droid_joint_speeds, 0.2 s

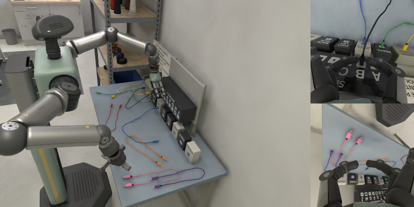R joints 67 127 -83 138 -52 11 -16, 266 -446 157, 28 26 -93, -52 85 8, 16, tips 0 -18 129, 23 102 129, 0 16 130, -23 103 129. L joints 107 11 -112 68 -71 21 60, 656 61 204, 9 -8 -99, -2 100 -8, 16, tips 0 18 129, 23 -103 129, 0 -16 130, -23 -105 126. Torso joints 744. Base. Camera 99 -1102 1020, 36 73 -59, 92 -39 8

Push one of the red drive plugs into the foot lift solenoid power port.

[0.00, 0.00, -0.01, 0.00, 0.01, 0.00, -0.01, 0.87, 0.000, 0.000, 0.000, 0.000, 0.000, 0.000, 0.000, 0.000, 0.000, 0.000, 0.000, 0.000, 0.33, 0.38, 0.02, 1.06, 0.07, -0.17, 1.12, 0.88, 0.000, 0.000, 0.000, 0.000, 0.000, 0.000, 0.000, 0.000, 0.000, 0.000, 0.006, 0.005, 0.002, 0.000, 0.000, 0.00]
